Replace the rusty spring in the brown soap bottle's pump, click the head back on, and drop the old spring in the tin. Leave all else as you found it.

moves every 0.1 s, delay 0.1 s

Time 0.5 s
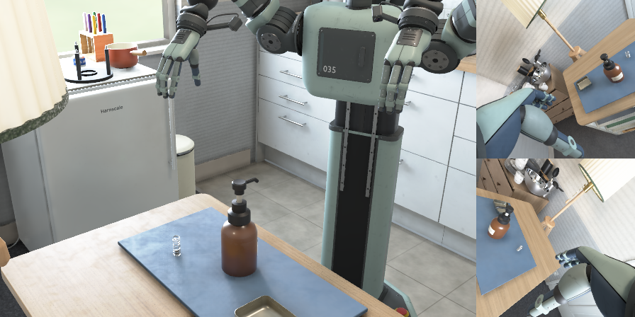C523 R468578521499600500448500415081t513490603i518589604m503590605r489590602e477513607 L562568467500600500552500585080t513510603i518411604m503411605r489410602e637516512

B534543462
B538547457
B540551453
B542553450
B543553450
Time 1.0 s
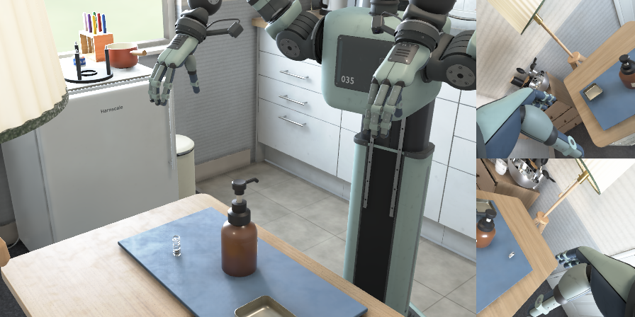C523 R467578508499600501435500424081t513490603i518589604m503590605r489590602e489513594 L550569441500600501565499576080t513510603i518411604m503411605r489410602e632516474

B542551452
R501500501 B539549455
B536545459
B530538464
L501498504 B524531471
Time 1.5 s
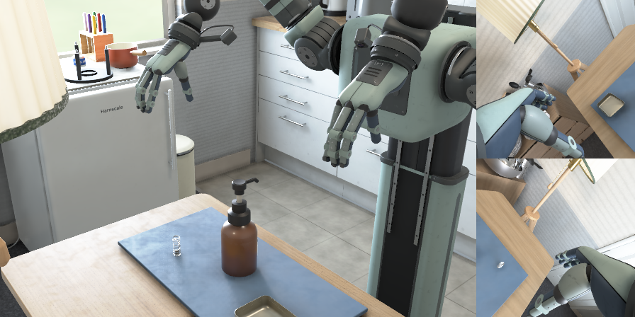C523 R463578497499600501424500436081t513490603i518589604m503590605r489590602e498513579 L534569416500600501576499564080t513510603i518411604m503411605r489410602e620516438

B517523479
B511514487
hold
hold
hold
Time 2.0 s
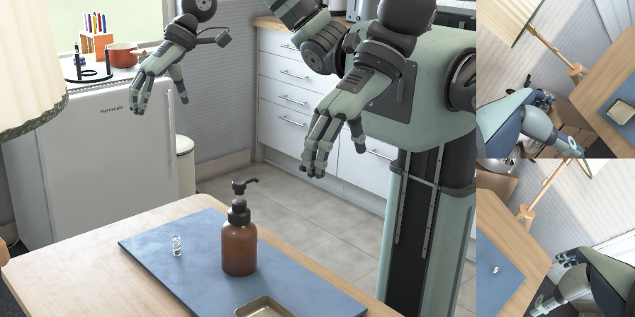C523 R461578495499600501421500439081t513490603i518589604m503590605r489590602e500513575 L529569412500600501579499561080t513510603i518411604m503411605r489410602e616516429

hold
hold
hold
hold
hold
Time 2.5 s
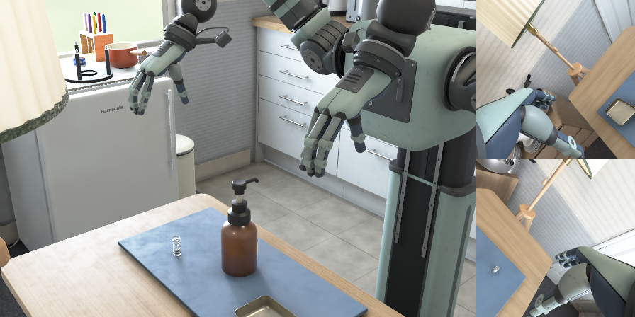C523 R461579495500600501421500439081t513490603i518589604m503590605r489590602e500513574 L529569412500600501579499561080t513510603i518411604m503411605r489410602e616516429

hold
R501500501 L501500501
R501506501e499507498 L501506500e498507500
R501515500e499516498 L501515500e498515500
R500522501e499522498 L501522501e498522499
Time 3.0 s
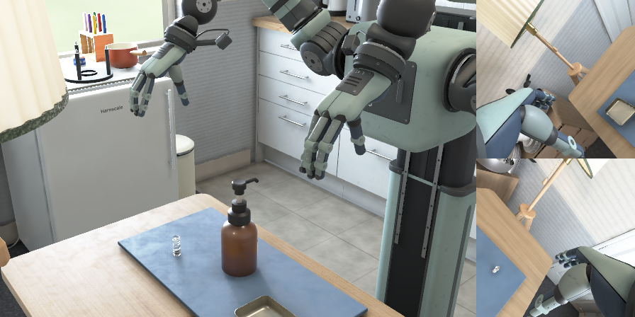C523 R461583495500600501421500439081t513490603i518589604m503590605r489590602e500516574 L529573412500600501579499561080t513510603i518411604m503411605r489410602e616519428

R500526501e498523498 L500525501e498524498
R501525501e498523498 L501525501e498523499
R501522501e499523498 L501523501e498522500
R501518501e500522499 L501519501e498521501
R501513501e502519499 L501513501e498519502
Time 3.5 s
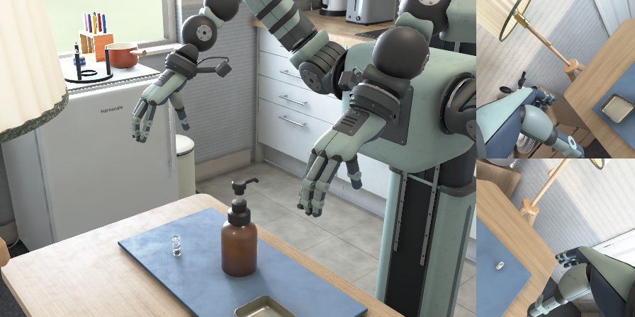C523 R461594495499600501421500439081t513490603i518589604m503590605r489590602e500527574 L529585412500600500579499561080t513510603i518411604m503411605r489410602e616531428

Re501510499
hold
hold
hold
hold
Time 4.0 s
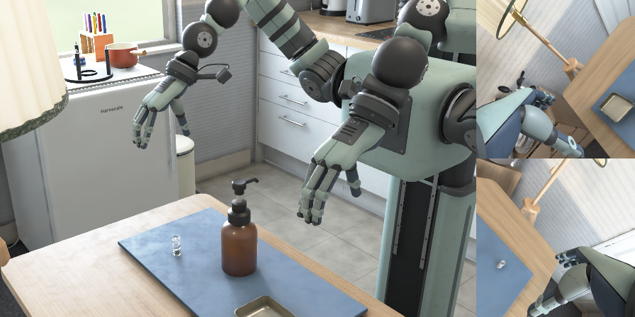C523 R461596495499600501421500439081t513490603i518589604m503590605r489590602e500530574 L529586412500600501579499561080t513510603i518411604m503411605r489410602e616533429

hold
Rr500497501
Ri501500500m501500500r500480499
Ri502500500r501451484
Rm502500500r502450462
Rr502468458
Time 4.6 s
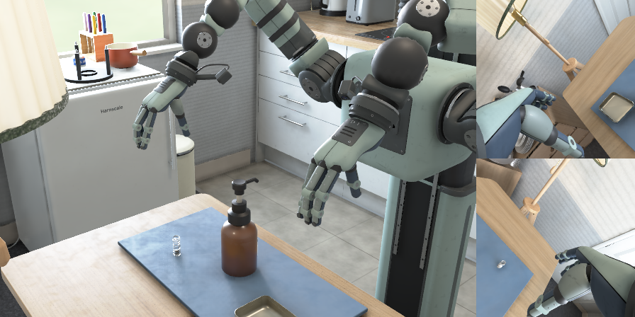C523 R461596495499600501421500439081t513490603i519589604m504590605r490543586e500530574 L529586412500600500579499561080t513510603i518411604m503411605r489410602e616533428

hold
hold
Rr500500495
R502499500500499500500t500502501i500495501m500498500r500501496 L501500502501500501500
R504499498500495500500t500506501i500491501m500494500 L500502505504499503500
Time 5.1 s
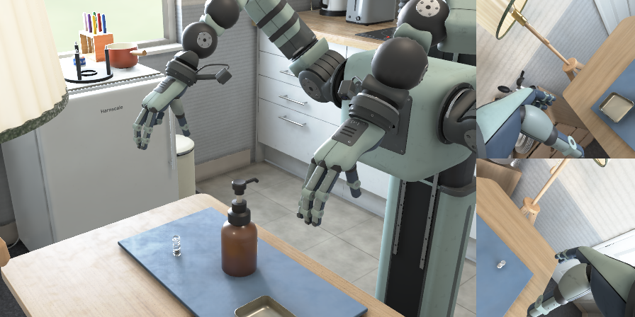C523 R461596495500600501421500439081t513490603i520588605m505589605r491534557e500530574 L529586412500600501579499561080t513510603i518411604m503411605r489410602e616533428

R507498496500491500500t500509501i500489501m500491500 L498506509507499506500
R510497494500487500500t500510501i500490500m500489500 L497509512509498509500
R511496493500484500500t500510500i500490500m500489500 L497511515511498512500
R512496492499482500500t500511500i500490500m500489500 L497512517513498513500
R512496492499482500500t500511500i500496500m500490500 L497512517514498513500
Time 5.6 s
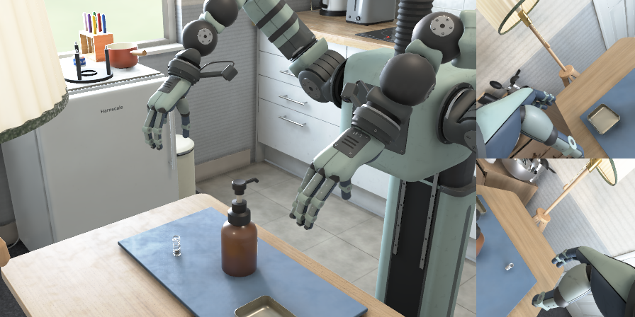C523 R466594491499600500441500419052t513506605i520569606m505572605r491534555e499531577 L527591420481596520577502564080t513510603i518411604m503411605r489410602e622541423

R512497492500482500500t500505500i500496500m500495500 L496512517514497512500
R512497492500482500500t500504500m500496500 L496512517514497512500
R512496492500482500500t500506499i500496499m500497499 L496513517513498513500
R512496492499482500500t500499500i500499500m500499500 L496513517513498513500
R513496492499481500500t499500500 L496513517514498513500
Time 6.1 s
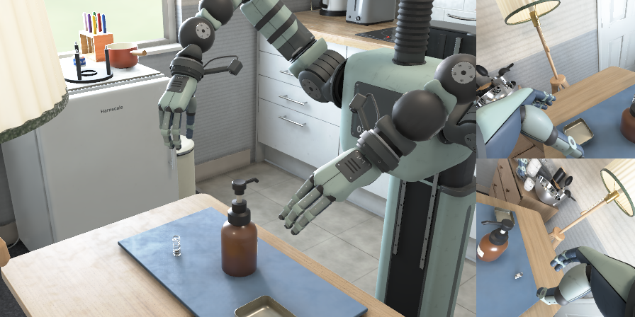C523 R472593487499600501467500406041t513513604i520565605m505566605r491534555e498533577 L524597428461583539574503568080t513510603i518411604m503411605r489410602e629553417

R512497492500481500500t500499500 L496513517514498513500
R512497492500482500500 L496514518513497513500
R512496492500482500500 L496514517513497513500
R512496492500482500500 L496515517513498512500
R512497492500482500500 L496515516513498512500
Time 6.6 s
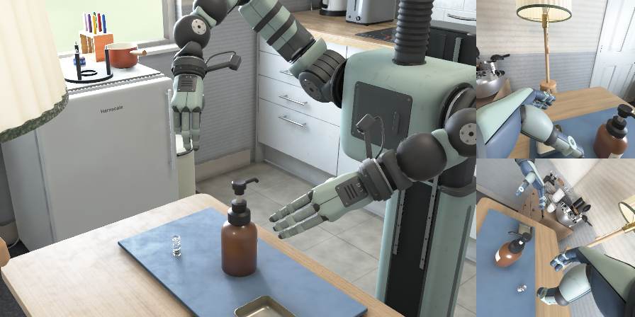C523 R479591482499600501504501400042t513512604i520566606m505567605r491534555e497533574 L520605438441558556570502572080t513510603i518411604m503411605r489410602e633565413

R512497492499482499500 L495516515513498513500
R512497492499482499500 L495517514513498513500
R511498492500482500500 L495518513511498510500
R511499492500481500500 L495519513508498508500
R511500493500481500500 L493523515
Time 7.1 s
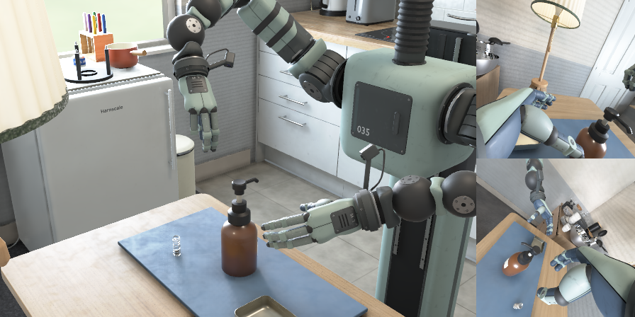C523 R484590477500600500534500406042t513512604i520566606m505567605r491534555e495534568 L517612444431536563567500574080t513510603i518411604m503411605r489410602e631576410

R510500493500482500500 L491528515e474515494
R510501493500482500500 L491531514e474519495
R510502492499483500500 L492530511e475517496
R511503491499486500500 L493525508e478515497
R513505489500490500500 L495518506
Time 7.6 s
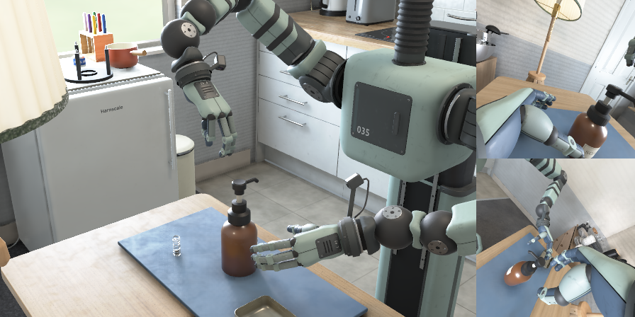C523 R489591473500600500561500421042t513512604i520566606m505567605r491534555e495535560 L512627450430535563567500574080t513510603i518411604m503411605r489410602e618584408

R517510485 L498509504
R518513483500498500500e497509483
R516513485
R510511490
R505506496
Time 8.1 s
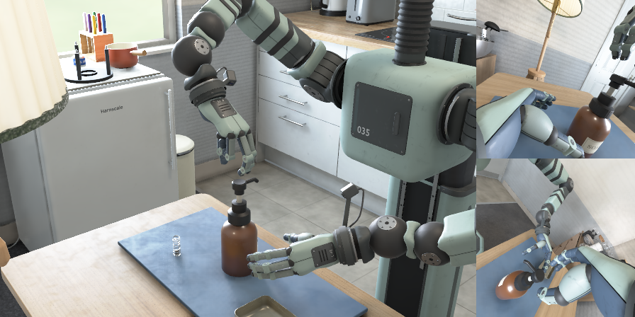C523 R497598465500600500565501424042t513512604i520566606m505567605r491534555e494538552 L512630451430534563567500574080t513510603i518411604m503411605r489410602e616586408

hold
R501499501
hold
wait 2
R500499502 L501499502
R501499503
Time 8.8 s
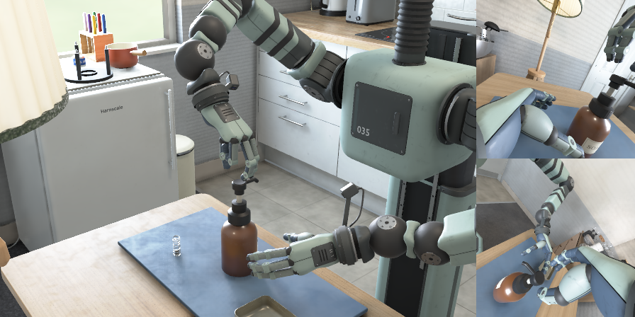C523 R497598464500600500565500424042t513512604i520566606m505567605r491534555e494538552 L512630451430534563567500574080t513510603i518411604m503411605r489410602e616586408

hold
hold
hold
R500502501 L497499510501500500500t500498501i500502501m500502500r500503500
R501504501 L492498519t500495501
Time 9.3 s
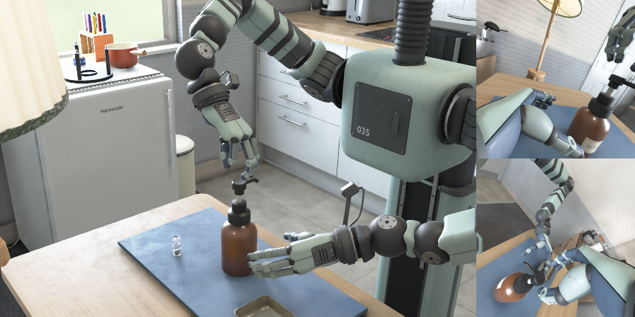C523 R497598464500600500565500424042t513512604i520566606m505567605r491534555e494538552 L512629452430534563567500574080t513510603i518411604m503411605r489411602e615586408

R501505502 L486502523t500484503i500508502m500505500
R501505502 L482507522t500499500i500501500m500501500
R501505502 L480510520t500504499
R501505501 L480509519t500503499i500500499m500502500r500502500
R501505501 L483508517t500496500i500505500m500505500r500505500
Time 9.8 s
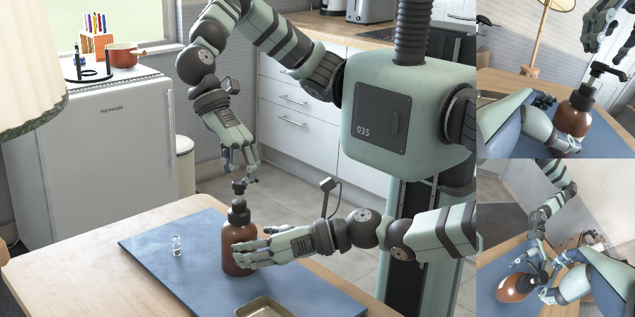C523 R497601465500600500565500424042t513512604i520566606m505567605r491534555e493539552 L501633464430534563567499574077t513505604i518416605m503415605r490414602e599590410

R502505501 L487506514i500506500r500505500
L493503508t500495500i500506500m500505500r500505500
R501500501500501500500 Lt500496500i500501500m500505500r500505500
Lt500496500m500505500r500505500
Lt500496500m500501500r500505500
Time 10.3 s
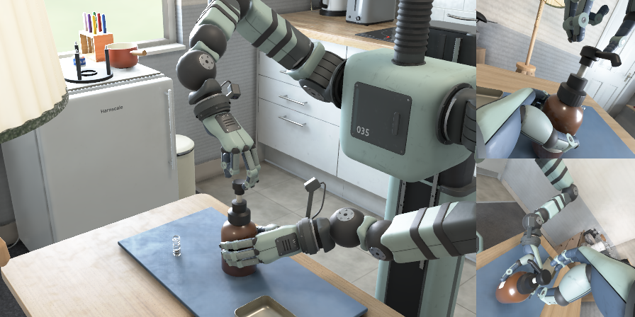C523 R498603465500600500564500423042t513512604i520566606m505567605r491534555e493539552 L498635466430534563567500574064t513497605i518420605m503421605r490421602e594591411

Lt500496500r500501500
Lt500496500i500505501m500502500r500501500
Lt500483499i500512501m500507500r500503500
Lt501470496i500519500m500511499r500505500
Lt502465494i499521500m500512499r500506500
Lt502465493i499521499m500512499r500507500
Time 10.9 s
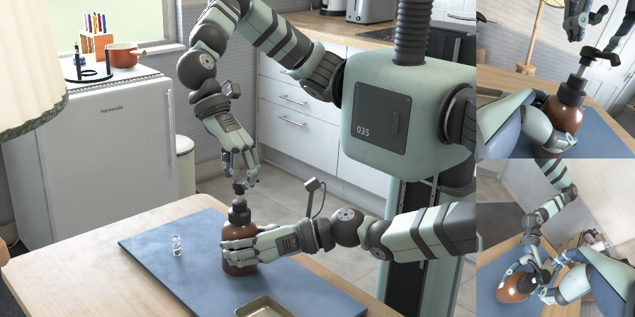C523 R498603465500600500564500423042t513512604i520566606m505567605r491534555e493539552 L499635466430534563567500574060t513495605i518422606m503422605r489423602e594591411

Lm500512499
Lt502465493
R501500502t500502500i500498500m500498500
R502502503t500504500
R502505504t501512499i500494499m500495499r500500498 Lt502467494i500519499
R502507503t500502500i500497500m500498500r500499500
R501508502t500503500i500495500m500495500r500500501
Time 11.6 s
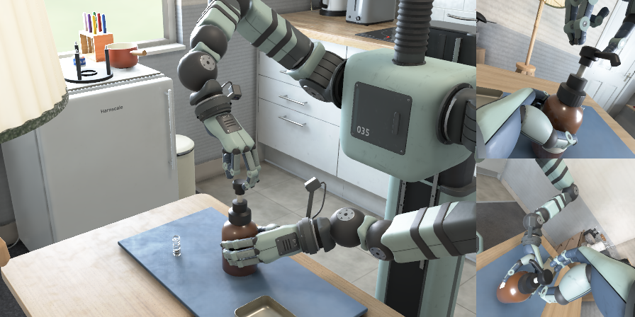C523 R498605466500600500564500423031t513519604i520562605m505563605r491534554e492539552 L499635466430534563567500574060t513495605i518423605m503422605r489423602e594591411

R501505501t499503500i500494500m500493500 Lt502468494m501511499
Rt500508500i500495500m500490500
Rt500503500i500495500m500495500 Li499518499
Rt500498500i500495500
Rt500505499i500498499m500497499
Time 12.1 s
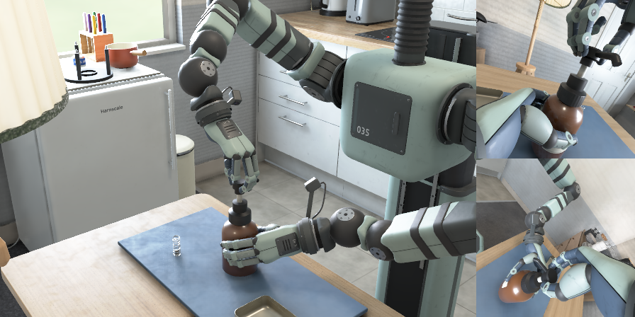C523 R498606466500600500564500423022t513521605i520556606m505556606r491534556e492540552 L499635466430534563567500574060t513495605i518423605m504422605r489423602e594591411

Rt501518495i499494498m500492497r500500498
Rt502523493i499492497m500491496
Rt502520493m499491496r500500497 L501500501
R501498501t502520493i499490497m499489496
R501496501t502520493r500500498
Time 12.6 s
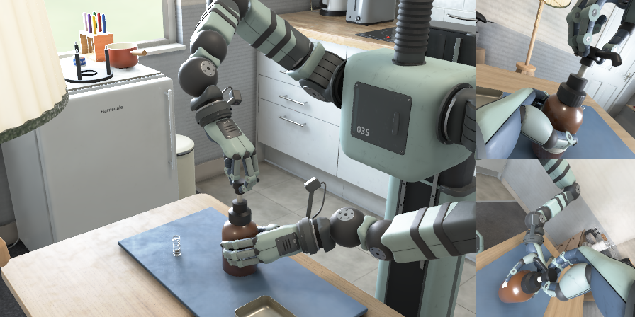C523 R498606466500600500564500423019t513524604i520556605m505555605r491534553e492540552 L499635466430534563567500574060t513495605i517423605m504422605r489423602e594592411

R501493501t502520493i498489497r500500498 L501501501
R501492501499501500500t502523491i498488496m500487494r500500498
R501491501499507500500t503526490i498486496m500486494r500500498 L501502501
R501490501500513500500t503527488i498486495m500486493r500500498 Lt499468495m500510500
R501490501500517500500r500501498 L501504500
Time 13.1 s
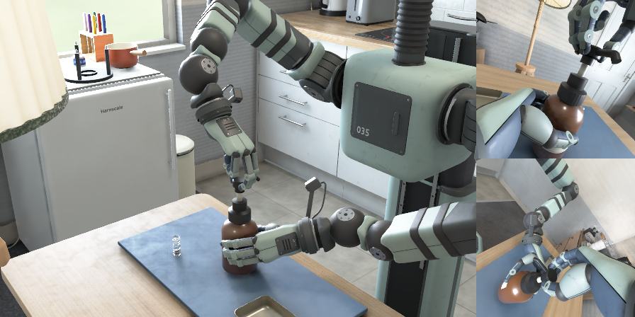C523 R498604466500600501557500418019t513524604i520555605m506555605r491534550e493539554 L498634467430533563567500574060t515496605i518423605m504423605r490424602e594592411

R501490501499518500500r500501498
R501491501500518500500t503527489r500501498
R501496501501518500500
R500498500501518500500 L501501501
R500496501500517500500
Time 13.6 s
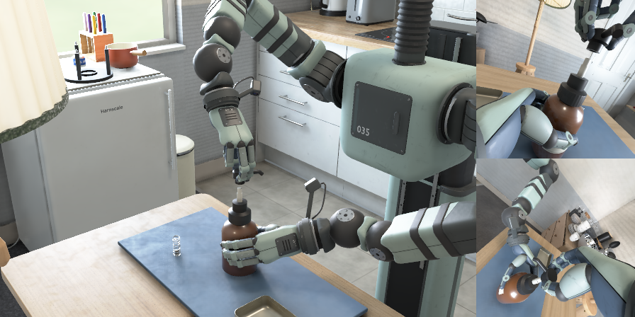C523 R498601466500600500527500404018t513524604i519555605m506555605r491535547e495535558 L498635466430534563567500574060t513496605i518423605m504423605r489424602e594592411

R501494501500511500500 L501500501
R501492501 L501499501
hold
hold
hold
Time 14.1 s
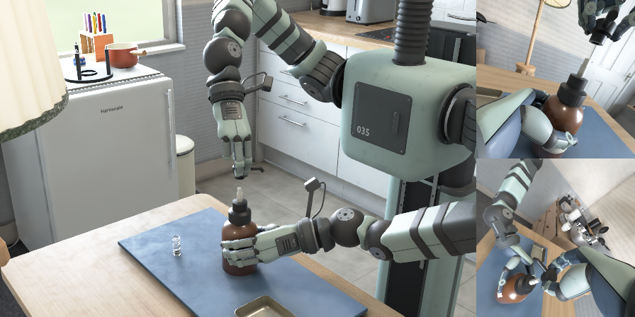C523 R498599466500600500517500401018t513524604i519555605m506555605r491535547e496534559 L498635466430534563567500574060t513496605i518423605m504423605r489423602e594591411

R498499512t503523491i499489496m499489495r500501499e495504510
R494499525t503519493i499491497m499490496
R489499537t502517495i499492498m499491497
R487501544t501515496i499492498m499492497
R487506548t501514496i499493498m499493497
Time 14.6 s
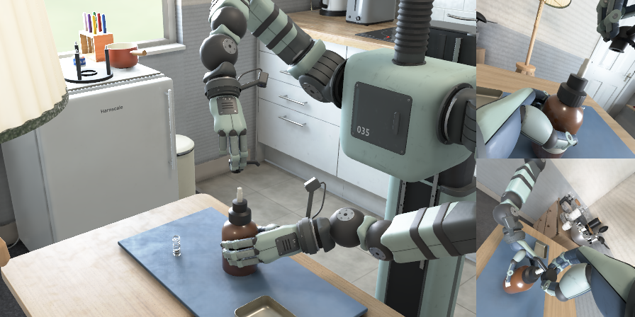C523 R495598477500600500517500402019t514524604i520556605m506555605r491536546e494536573 L498635466430534563567500574060t513496605i517423605m504423605r489423602e594591411

R487513547t500513496
R489525539t500512497i499494499m500494498
R492537528
R496546516
R500550507t500512497
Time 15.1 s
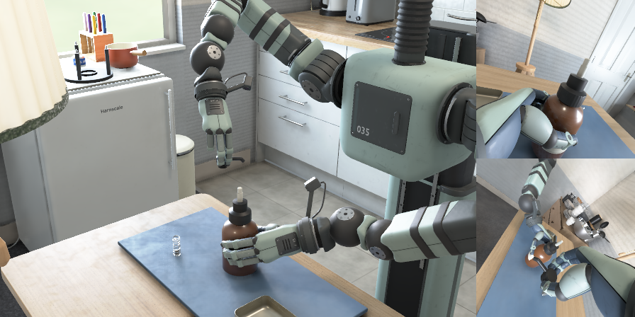C523 R488611496500600500517500402020t513523604i520555606m505555605r491536546e491544587 L498635467430534563567500574060t513496605i517423605m503423605r489423602e594591411

R501552502m500495498e483523491
R501551500
R501546500t500511497i499495498
R501539500
R501529501
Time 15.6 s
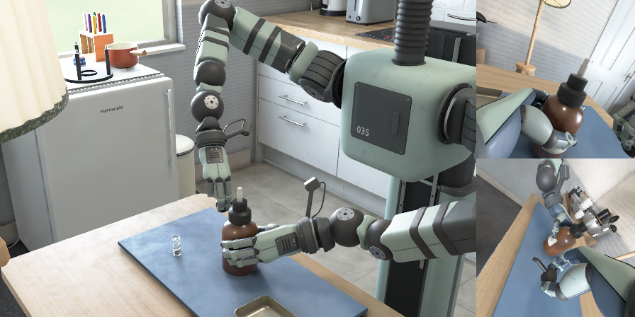C523 R488639497500600500518500402020t513523604i520556605m506555605r491536546e484555582 L498635467430534563567500574060t513496605i517423605m504423605r489423602e594591411

R501520500 L501500500
R501513500
R501510500
R501505501
Li500517500m500510499r501506501
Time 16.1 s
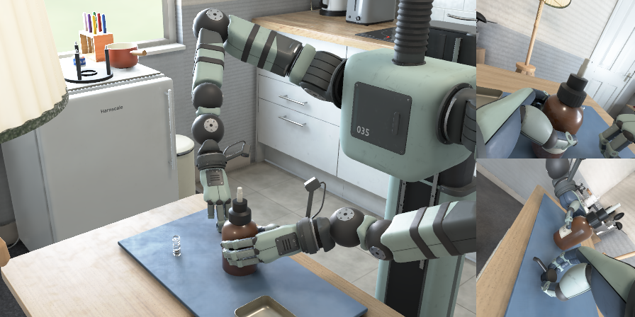C523 R488646497500600500518500402020t513523604i520556605m506555605r491536546e482558580 L498635467430534563567500574060t513496605i517423605m504423605r489423602e594591411

hold
hold
R501501500500501500500t500505499i500497500m500497499 Lr501505500
Rt501500500i500499500m500499500
R501500501500500500500t500499500i500501500m500501500
hold
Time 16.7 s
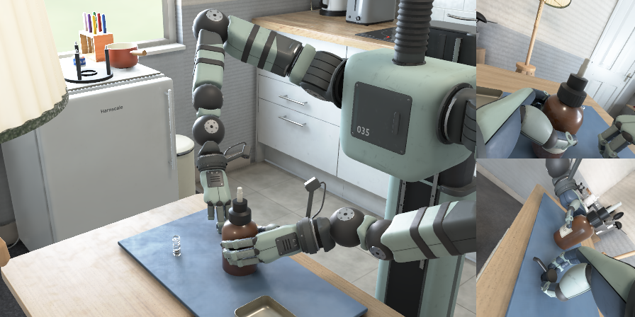C523 R488646497500600500517500402023t513521604i520557605m506556605r491536546e482558580 L498635467430534563567500574060t513496605i518423605m503423605r490423602e594591411

Rt500499500i500501500m500501500
R501498500i500501500m500502500
R501490500t500495500i500505500m500506500
R501479500500501500500t500492500i500509500m500509500r500499504
R501468500500505500500i500507500r500499505
R501462500500509500500r500500505
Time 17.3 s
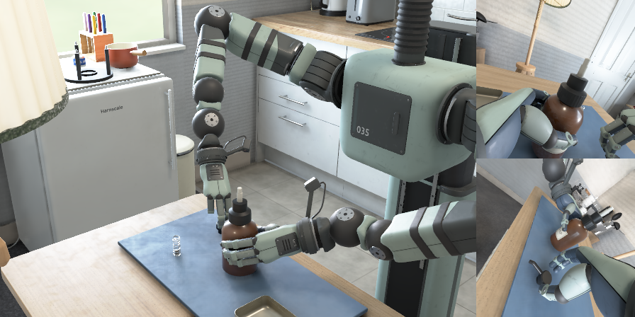C523 R488639497500600500515500401038t513515604i520565605m506565605r491535549e484555582 L498635467430534563567500574060t513496605i518423605m503423605r490423602e594591411

R501455500500512500500r500499504
R501449500500514500500r500499504e515479513
R501446500500515500500
R501447498500515500500r500499502
R503452491501515500500
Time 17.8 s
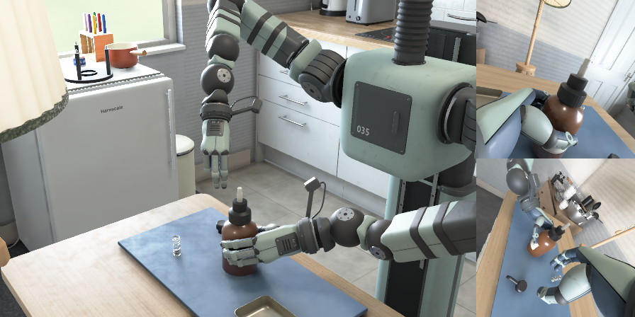C523 R488611497500600499487499401040t513513604i520566605m506566605r491534555e492543588 L498635467430534563567500574060t513496605i518423605m503423605r490423602e594591411

R506459482501517500500
R510470469500517500500
R513481459500517500500
R516493453500517499500
R516503453500517499500
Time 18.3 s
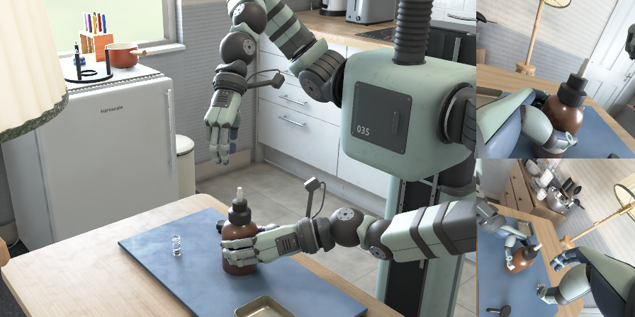C523 R494600480500600500460500408040t513513604i520566605m506566605r491534555e501528569 L498635467430534563567500574060t513496605i518423605m503423605r490423602e594591411

R514513461500516500500e511495444
R510520471500515500500
R507526482500513500500
R504528490499511500500
R502525497499507500500
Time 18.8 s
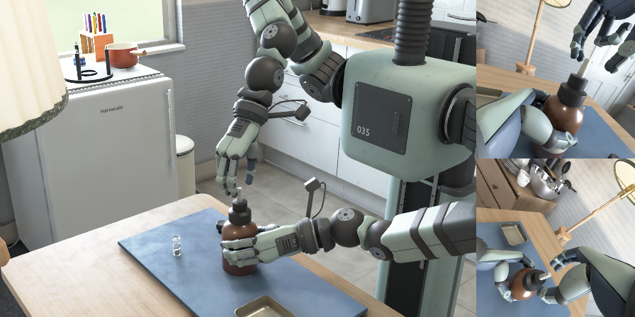C523 R498610466500600500438500422040t513513604i520566605m506566605r491534555e506528546 L499635466430534563567500574060t513496605i518423605m503423605r490423602e594591411

R501519500500507500500t500501500
R500511501501523500500i500499500m500499500
R500504501501543500500t500502500i500498500m500498500
R501499500501554500500t500505500i500495500m500495500 Lt502468494i499517499r500505500
R501499500500553500500t500508500i500492500m500492500
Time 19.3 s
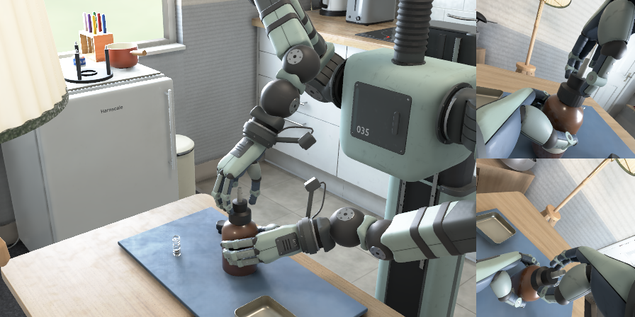C523 R498616465501600501407501464036t513515604i520563605m506564605r491534555e516529529 L499635466430534563567500574060t513496605i518423605m503423605r490423602e594591411

R500499501500535500500t500510500i500495500m500495500
R500500502500514501500t499504500i500495500m500495500
Rt499504500i500495500m500495500
Rt500504499i499498499m500497499
Rt501514496i499495498m499494497r500500498
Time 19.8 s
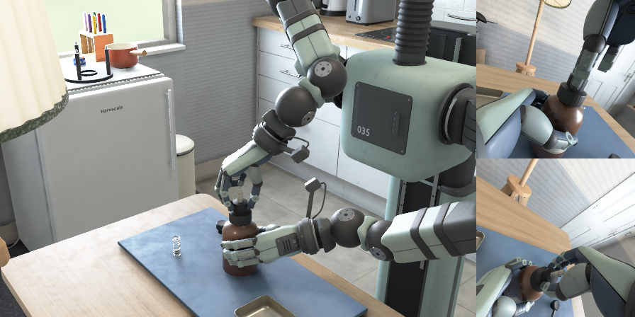C523 R498616465500600500400500495022t513522605i520556605m506556606r491534555e522532522 L499635466430534563567500574060t513496604i518423605m503423605r490423602e594591411

Rt502523492i498490497m499491496
Rt502524491i499489497m499490496r500500497
Ri498488497m500489496
Ri498487496r500500498
Rr500500498
Rt502523491r500500498
hold
R500499502500498500500r500501498
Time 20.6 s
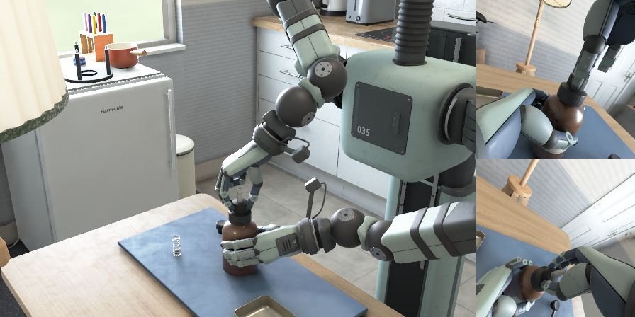C523 R498616465500600500400500495019t513525604i520556605m505556605r491534550e522532522 L499635466430534563567500574060t513496604i518423605m503423605r490423602e594591411

R500499502500489500500e489499509
R500499501499479500500
R500499502499473500500r500501498
R500499502499470500500
R501499501499461500500 Lt500468495
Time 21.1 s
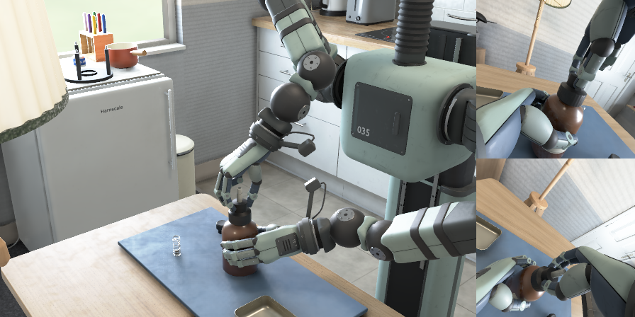C523 R498616466500600500409500459019t513525604i520556605m505556605r491535548e515530531 L499635466430534563567500574060t514496604i518423605m503423605r490423602e594591411

R501498501499450500500
R500498502499444500500
R499498502499443500500
R500498501499442500500
R501498500499441501500
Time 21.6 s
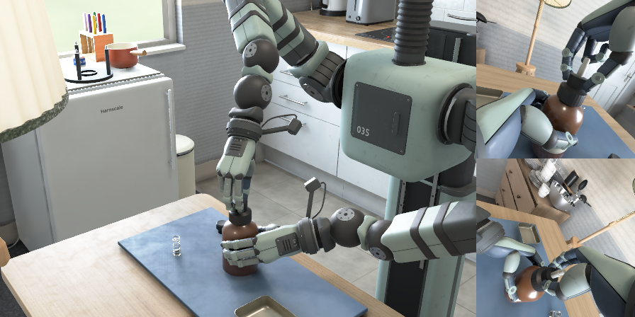C523 R498616466501600500482501402019t513525604i520556605m505556605r491536547e496535553 L498635466430534563567500574060t513496605i518423605m503423605r490423602e594591411

R501498500499441501500e480522505
R501498500499442501500
R501499500499442500500
R502499501499442500500
R502499501499442500500
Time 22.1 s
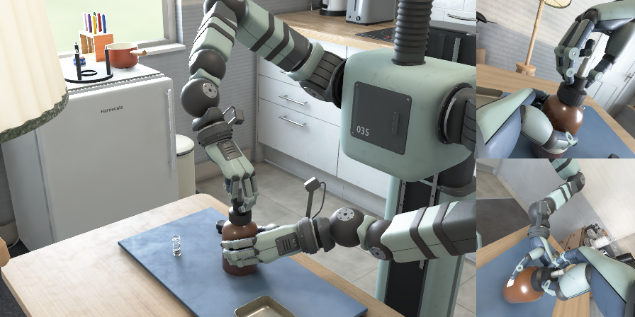C523 R498616466500600500576500435019t513525604i520556605m505556605r491536547e491543546 L498635466430534563567500574060t513496605i518423605m503423605r490424602e594591411

R501499501499442500500
R501499501499442500500
R502499502500446500500
R502499502500466500500
R501499502500487500500
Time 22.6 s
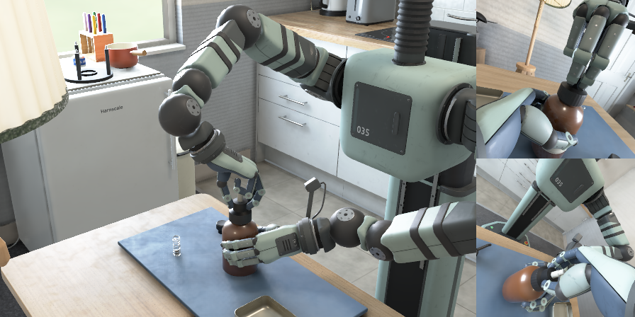C523 R498615465501600500597500523019t513525604i520556605m505556605r491536547e500549524 L499635466430534563567500574060t513496605i518423605m503423605r490424602e594591411

hold
hold
Rt500517494i499491497m500491497r500501500
Rt500506498i500497499m500497499r500501500
Rt500499500i500501500m500501500r500499500
